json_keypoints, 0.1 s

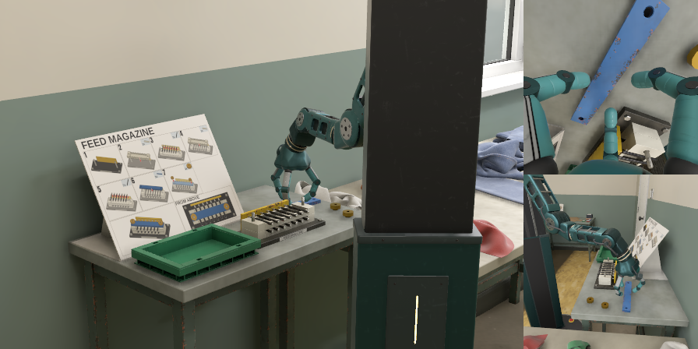R 525 233 28, 0 0 -100, -73 -68 0, 57, tips 0 -37 143, 32 18 143, -32 18 143. Base. Camera -1674 256 707, 96 3 -27, 3 -100 0
{"arm": {"points": [525.8, 233.7, 147.9, 553.8, 259.6, 27.8, 497.2, 207.1, 28.1], "thumb": [0.0, -37.1, 143.0], "index": [31.8, 18.4, 143.4], "middle": [-32.0, 18.4, 143.2]}, "base": [0.0, 0.0, 0.000]}

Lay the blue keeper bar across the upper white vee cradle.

{"arm": {"points": [526.0, 233.7, 129.9, 554.0, 259.7, 9.8, 497.4, 207.4, 10.0], "thumb": [0.0, -37.1, 143.1], "index": [32.1, 18.4, 143.5], "middle": [-32.2, 18.5, 143.3]}}
